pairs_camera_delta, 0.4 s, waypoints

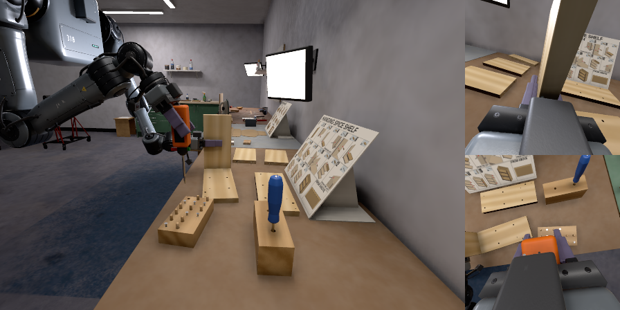R -123 -69 607, 56 80 20, -5 28 -96, 46. L -58 -56 1001, 99 1 10, 10 28 -95, 22. Base. Camera 1227, 2 -96 -28

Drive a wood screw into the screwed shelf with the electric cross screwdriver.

R: position x=-2 y=+40 z=+12 rotation rx=-0.2 ry=-0.5 rz=+0.4 grip=-10 | L: position x=+0 y=+0 z=+0 rotation rx=+0.4 ry=-0.2 rz=-0.3 grip=-22 | base forward=+0 left=+0 turn_left=+0.0
